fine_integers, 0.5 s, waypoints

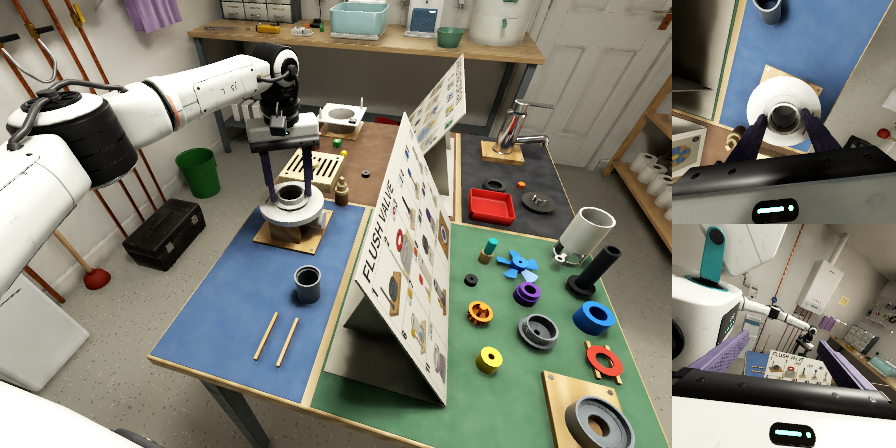R 271 -199 453, 19 98 -7, 95 -16 27, 128. L 615 321 106, 0 0 -100, -58 81 0, 66. Base. Camera 147 30 524, 68 27 -69, 37 -93 0
27095,-19854,45309,-12789,-13857,-14941,12800,61487,32139,10633,9597,-29896,-42,6624,0,0,0

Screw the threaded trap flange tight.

27096,-19856,45309,-12789,-13857,-14941,12800,61491,32141,10544,23190,-21148,-38,6624,-7,0,0
